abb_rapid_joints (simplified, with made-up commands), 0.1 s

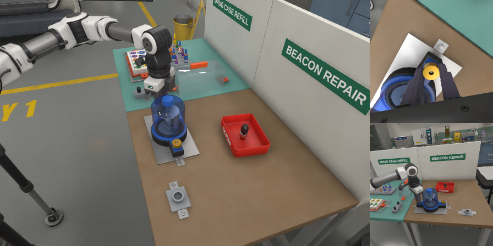R joints -34 94 82 103 85 97 164, 714 -151 839, 1 0 -100, 81 59 1, 26. Torso joints 506. Camera 481 -725 1322, 36 64 -68, 88 -48 1
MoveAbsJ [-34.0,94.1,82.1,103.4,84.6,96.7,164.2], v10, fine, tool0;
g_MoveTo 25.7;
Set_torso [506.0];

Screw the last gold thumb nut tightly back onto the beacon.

MoveAbsJ [-33.8,92.8,81.6,103.6,85.5,97.8,165.0], v60, fine, tool0;
g_MoveTo 40.7;
Set_torso [508.6];
